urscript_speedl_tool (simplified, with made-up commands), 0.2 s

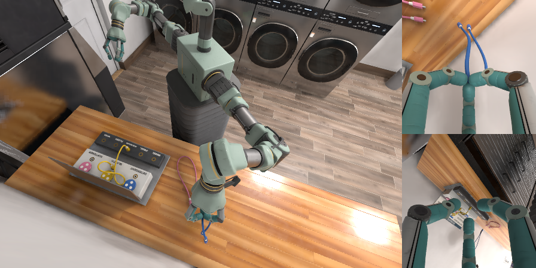R -423 652 874, -13 69 -71, 98 20 2, 29, tips 0 -22 147, 19 11 146, -20 11 147. L 51 575 74, -6 93 -36, 85 -14 -51, 4, tips 0 9 133, 9 -6 134, -9 -6 134. Base. Camera 866, 7 85 53, 100 -8 0

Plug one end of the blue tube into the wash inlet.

right: speedl(in_tool([-0.001, -0.001, 0.002, 0.00, 0.00, 0.00]), a=5)
right: rq_move(204)
right: set_thumb([0.000, 0.000, 0.000])
right: set_index([0.000, 0.000, 0.000])
right: set_middle([0.000, 0.000, 0.000])
left: speedl(in_tool([-0.003, -0.001, -0.001, 0.01, -0.03, -0.01]), a=5)
left: rq_move(255)
left: set_thumb([0.000, 0.000, 0.000])
left: set_index([0.000, 0.000, 0.000])
left: set_middle([0.000, 0.000, 0.000])
set_base([0.000, 0.000, 0.00])
